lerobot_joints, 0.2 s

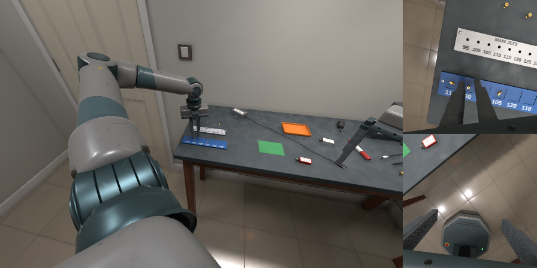R joints 110 11 -95 90 -70 89 -102, 574 40 252, 0 0 -100, 0 -100 0, 128. L joints -2 98 -16 103 94 -69 77, 427 636 39, 1 -1 -100, 91 -41 1, 19. Torso joints 697. Camera 101 74 582, 42 64 -64, 84 -54 0
{"right_j1.pos": 110.2, "right_j2.pos": 10.6, "right_j3.pos": -95.0, "right_j4.pos": 89.9, "right_j5.pos": -70.2, "right_j6.pos": 88.9, "right_j7.pos": -101.7, "right_grip.pos": 100, "left_j1.pos": -2.3, "left_j2.pos": 98.1, "left_j3.pos": -16.3, "left_j4.pos": 102.8, "left_j5.pos": 94.3, "left_j6.pos": -69.5, "left_j7.pos": 77.0, "left_grip.pos": 15, "t1.pos": 697.2}

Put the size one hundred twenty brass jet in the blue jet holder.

{"right_j1.pos": 109.9, "right_j2.pos": 10.5, "right_j3.pos": -94.9, "right_j4.pos": 89.9, "right_j5.pos": -70.5, "right_j6.pos": 89.0, "right_j7.pos": -101.6, "right_grip.pos": 100, "left_j1.pos": 1.1, "left_j2.pos": 86.7, "left_j3.pos": -5.9, "left_j4.pos": 98.2, "left_j5.pos": 86.3, "left_j6.pos": -85.1, "left_j7.pos": 74.6, "left_grip.pos": 15, "t1.pos": 698.6}
